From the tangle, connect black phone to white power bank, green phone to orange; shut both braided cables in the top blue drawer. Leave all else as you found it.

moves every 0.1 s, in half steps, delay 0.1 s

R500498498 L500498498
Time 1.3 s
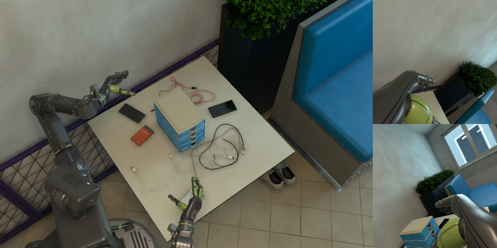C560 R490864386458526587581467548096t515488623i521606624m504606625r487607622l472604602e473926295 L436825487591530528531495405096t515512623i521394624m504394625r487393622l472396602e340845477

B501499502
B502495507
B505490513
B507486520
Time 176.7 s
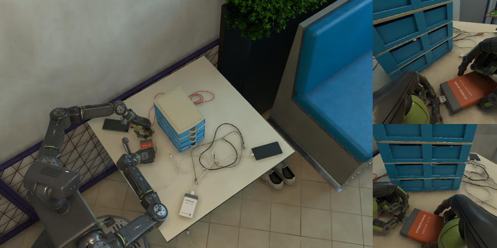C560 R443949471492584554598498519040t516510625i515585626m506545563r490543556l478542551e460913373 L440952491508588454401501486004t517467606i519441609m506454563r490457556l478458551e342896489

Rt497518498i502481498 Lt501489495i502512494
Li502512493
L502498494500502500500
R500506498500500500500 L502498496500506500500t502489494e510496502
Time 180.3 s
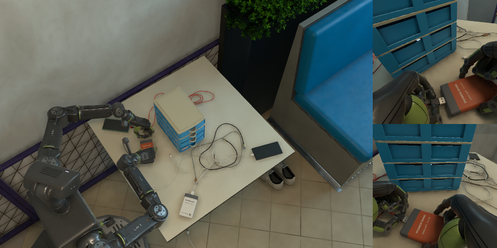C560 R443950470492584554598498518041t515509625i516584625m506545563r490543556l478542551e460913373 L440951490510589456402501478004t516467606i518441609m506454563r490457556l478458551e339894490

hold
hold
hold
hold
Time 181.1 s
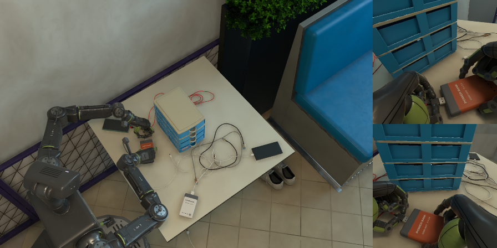C560 R443950470492584554598498518041t515509625i516584625m506545563r490543556l478542551e460913373 L440951490511589456403501477004t517467606i518441609m506454563r490457556l478458551e339894490

R498506504t502538492i503463492 L502500482498492500500
R498506506 L502502478498492500500
R498506508 L502502474498494500500t503481490i504520487
R498506510 L504504474498494502500
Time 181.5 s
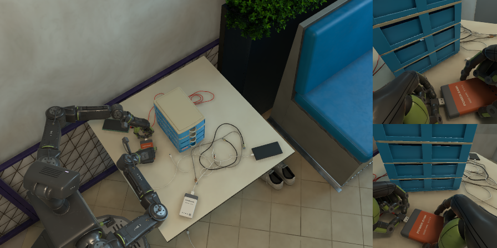C560 R443949471492584554598498518040t514510624i515584625m506545563r490543556l478542551e459913373 L440950489514589457404502471004t516466606i519441609m506454563r490457556l478458551e338893490

R498506512 L504506472498494502500
R496508514 L504508472
R496508514 L504510472498502502500e506494502
R496508514 L504512474e506494502
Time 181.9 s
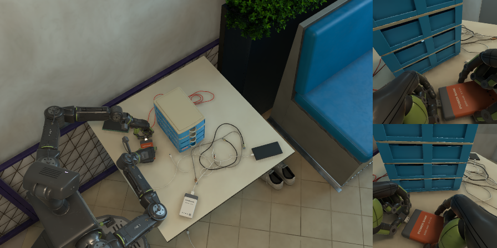C560 R443949471492584554598498518040t512510624i514584625m506545563r490543556l478542551e459912374 L440949487516589458406502467003t513466605i518440609m506454563r490457556l478458551e337892490

R496508514 L504514476498500502500e502502500
R496508514 L504514478498498502500
R496508516 L504514476498498502500
hold
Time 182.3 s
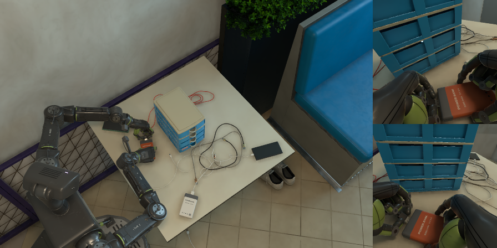C560 R443949471492584553598498517040t511510624i513584625m506545563r490543556l478542551e458912374 L441949487517589458406502466003t512466605i518440609m506454563r490457556l478458551e336891490

hold
hold
hold
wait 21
R496508508 L502512484
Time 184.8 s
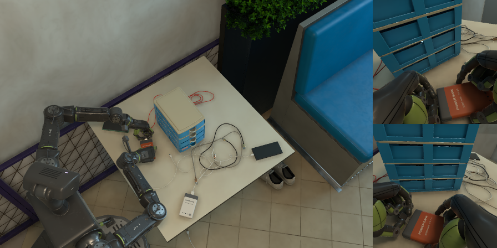C560 R443949472492584553598498517040t510510624i513584625m506545563r490543556l478542551e458912375 L441949486517589459406502465003t512466605i518440609m506454563r490457556l478458551e336891490

R496508506 L502510488
R498508502 L502506492
R498508500 L502504496
L502504500
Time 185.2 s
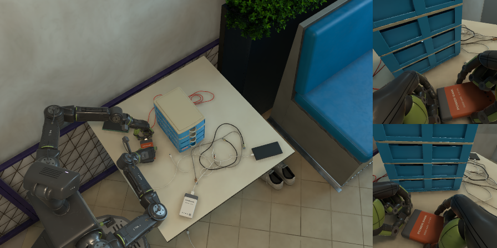C560 R443949471492584554598498518040t512510624i514584625m506545563r490543556l478542551e459913374 L441949486517589458406501465003t513466606i518441609m506454563r490457556l478458551e336891490

L500506504
L498510508
L498512510
L498510510t506483491i504519487
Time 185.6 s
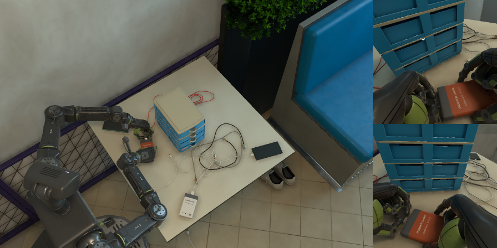C560 R443950472492584554598498518040t514510624i516584625m506545563r490543556l478542551e459913374 L440950488516589457406501466003t514466606i518441610m506454563r490457556l478458551e337891490

L496510508
L496506506t504488494i502513491m500501502r500501502l500501501
Lt502498498i500500496m500502507r500501503l501502506
Rt502537491 Lt501506500i499491498m500501507r500502508l501502505
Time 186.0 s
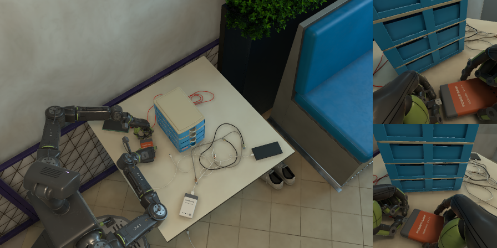C560 R443950472492584554598498518040t515510624i516584625m506545563r490543556l478542551e459913374 L440952490516589457406501466004t516467607i518442609m506455563r490458556l478459551e337892490

Lt501508501i499490499m500502508r500501505l501501507
Lt501510502i499490501m500502504
L500498498t500504500i499496501m500500504r500500502l501501502
Lt500500499i500500501r500500502l500500501
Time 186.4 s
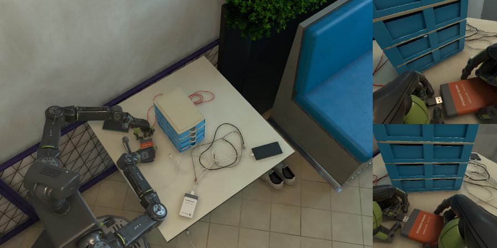C560 R443950472492584554598498518039t515510624i516584625m506545563r490543556l478542551e459913374 L440952490516589457406501466016t518475608i517431607m507458573r490459563l479461559e337892490

Li500501500r500500502
Lr500500502
hold
Rt501537492
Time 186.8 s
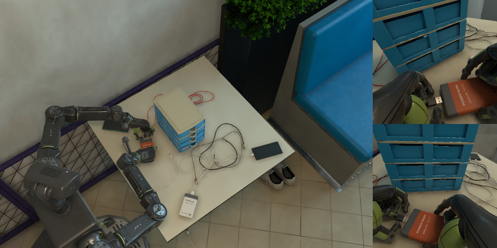C560 R443950472492584554598498518039t515510624i516584625m506545563r490543556l478542551e459913374 L440952490516589457406501466015t517474606i517432608m506457574r490459566l478461559e337892490

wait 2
L500498500
L496492504500510500500
L492488508498522500500
L492486512498526500500
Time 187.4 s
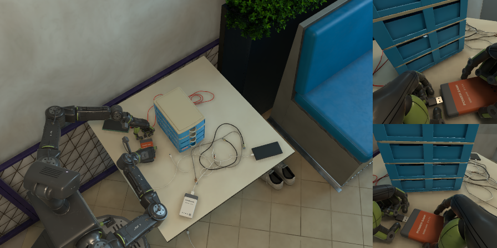C560 R443950472492584554598498518039t514510624i516584625m506545563r490543556l478542551e459913374 L440952490515589457405501468015t517474606i517432608m506457574r490459566l478461559e337893490

L492484510498526500500
L492484510498528500500
L492486510500526500500
L494490504500516500500
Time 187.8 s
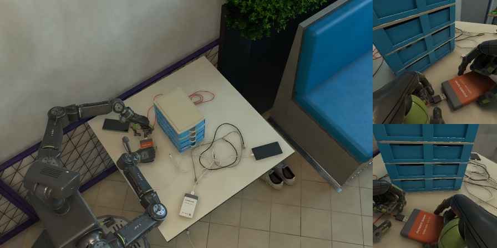C560 R443950472492584554598498518039t514510624i516584625m506545563r490543556l478542551e459913374 L438949493507588454401500485015t517474606i517432608m506456574r490459566l478461559e341894490

hold
L500496500
hold
Rt500537492 L502498498
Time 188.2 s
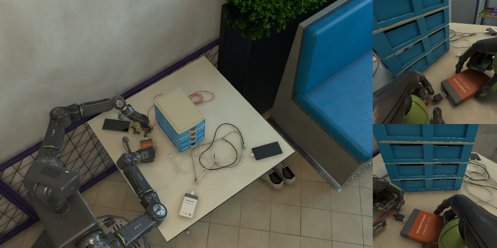C560 R443950472492584554598498518039t514510624i516584625m506545563r490543556l478542551e459913374 L437948494503588453400501495015t517474606i517432608m506456574r490459566l478461559e342894490

L510506494
L518512490
L518514490
L512514494
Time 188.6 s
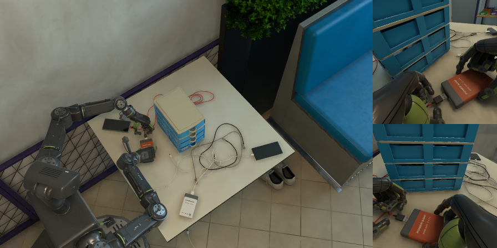C560 R443950472492584554598498518039t514510624i516584625m506545563r490543556l478542551e459913374 L438949494503588453400501495015t517474606i517432608m506456574r490459566l478461559e344895489

L506516496
L502516496
L500510498
L498504498
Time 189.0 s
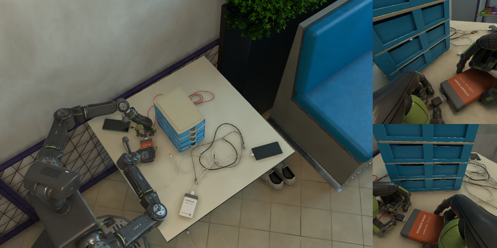C560 R443950472492584554598498518039t514510624i516584625m506545563r490543556l478542551e459913374 L441953493503588453400501495015t518474606i517432607m506456574r490459566l478461559e346897489

Lt499500500
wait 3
Lt499495501i500504501
hold
Li501505500
Li501505500
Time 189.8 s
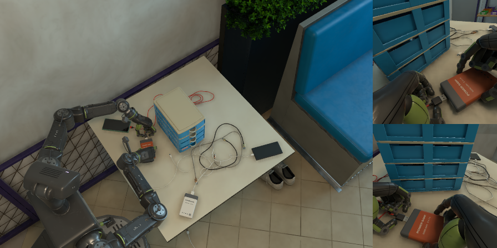C560 R443950472492584554598498518039t514510624i516584625m506545563r490543556l478542551e459913374 L441953493503588453400501495013t518473606i517433608m507456574r490459566l478461559e346897489

Li501505500
Lt499498500i500505500
Lt499497500i500505500
Lt499500500i500501500
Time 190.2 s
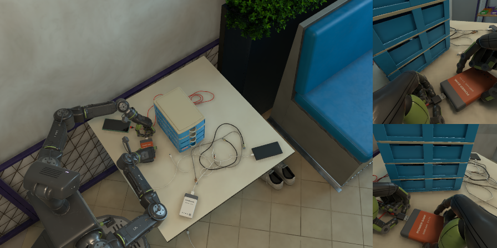C560 R443950472492584554598498518039t514510624i516584625m506545563r490543556l478542551e459913374 L440953493503588453400501495007t518470607i518440608m507456574r490459566l478461559e346897489

Lt500497499i501503499m500500499r500500499l501500499
Lt500494497i501506497m500500497r500500497l501500497
Lt500493497i501507497
Rt499537492 Lm500500497r500500497
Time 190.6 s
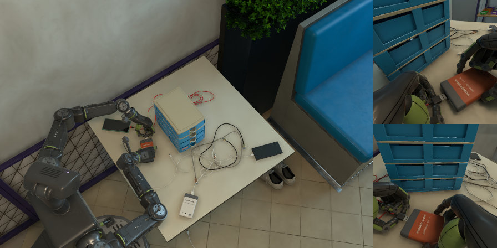C560 R443950472492584554598498518039t514510624i516584625m506545563r490543556l478542551e459913374 L441953493503588453400501495005t518468606i519441608m507456574r490459565l479461558e346897489

Lm500500497r500500497l501500498
Lm500500497l501499498
hold
Lm500500497r500500497l500500498
hold
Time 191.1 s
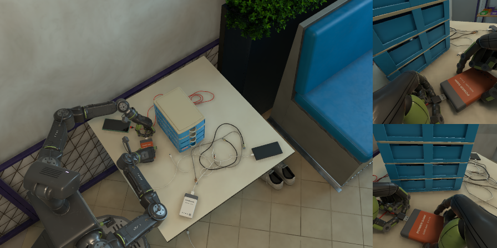C560 R443950472492584554598498518039t514510624i516584625m506545563r490543556l478542551e459913374 L441953493503588453400501495004t518467606i518441608m506455571r490460561l479460555e346897489

Lt500494498m500500497l500500498
Lt500495498r500500498
L500502498t500497499i501504498m500501500r500500501l500500501
Lt500502500i500497499m500501504r500500502
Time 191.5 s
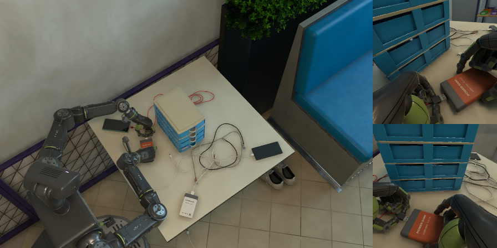C560 R443950472492584554598498518039t514510624i516584625m506545563r490543556l478542551e459913374 L441953493503588453400501495004t518467606i518441608m507455568r490460558l479460553e346897489

L500500498t499505502i499493500m500500504r500500505l500501505
L500498496502500502500t499506502i499493500m500501506r500500504
L500494496514492504500t499506501i499494500
L500492494526486504500i499498500r500500502l500500502e476468508
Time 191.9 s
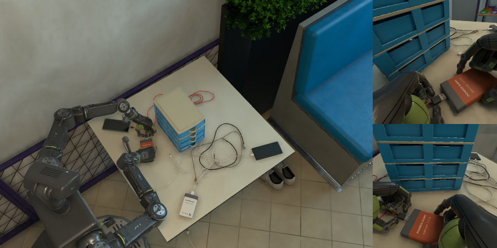C560 R443950472492584554598498518039t514510624i516584625m506545563r490543556l478542551e459913374 L441953492503589455400500494011t518471607i518434608m507456574r490460563l478461557e347897489

L498488492532482504500m499500500r500500502
L500488492530482502500t500500499i500501500m500500499r500500502l501500502
L500492494520490500500t500499499r500500502
hold
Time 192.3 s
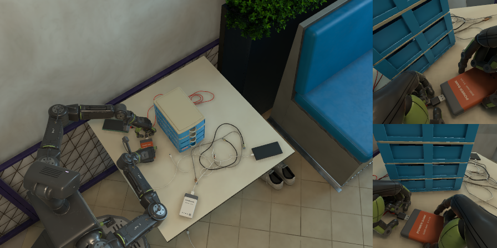C560 R443950472492584554598498518039t514510624i516584625m506545563r490543556l478542551e459913374 L441952492505597475402500482014t517474607i517433608m506457574r490460565l479461559e342890490

Lt500499500
hold
L502498498500498500500
L502498498498492500500
L502498498496486500500
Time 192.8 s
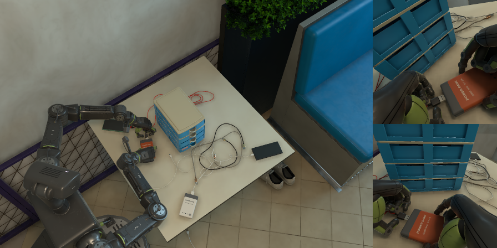C560 R443950472492584554598498518039t513510624i516584625m506545563r490543556l478542551e459913374 L441952492505597476402500481013t517473606i517433608m507457574r490460566l479461560e341890491

L500498498498488498500
L500498498
L500498498500500500500
Lt500495500i500505500
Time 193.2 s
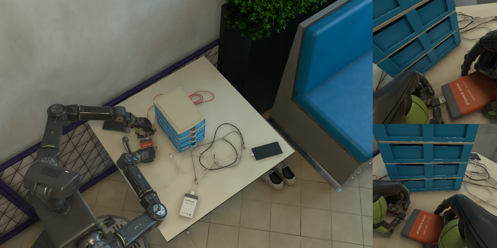C560 R443950472492584554598498518039t514510624i516584625m506545563r490543556l478542551e459913374 L441952492507597475404501474013t517473606i517433608m507457574r490460566l479461560e340890491

hold
hold
Lt500498500i500505500
Li500505500
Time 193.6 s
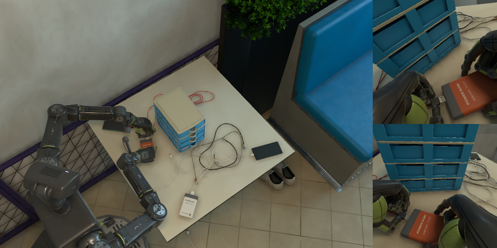C560 R443950472492584554598498518039t514510624i516584625m506545563r490543556l478542551e459913374 L441952492507597475403500474006t517469607i518438608m507457574r490460566l479461560e341890491

Lt500498500
Lt500500499i500501499
Lt501498498i501503498m500500498r500499498l500500498
Lt501495497i501505497m500500497r500500497l500500497
